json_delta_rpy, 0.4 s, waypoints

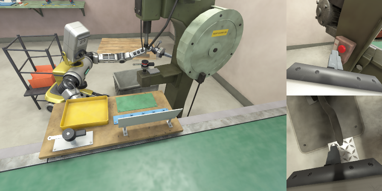R 430 -111 251, 36 12 -93, 31 -95 0, 0. L 788 244 852, 93 -32 -17, -32 -95 0, 0. Base. Camera 597 -983 1426, -2 76 -65, 100 6 4

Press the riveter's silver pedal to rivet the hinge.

{"right": {"position": {"x": -18.0, "y": -55.4, "z": -68.7}, "rotation": {"roll": 0.0, "pitch": 0.1, "yaw": 0.1}}, "left": {"position": {"x": 0.2, "y": 0.0, "z": -0.4}}, "base": {"forward": -0.1, "left": 0.0, "turn_left": 0.0}}
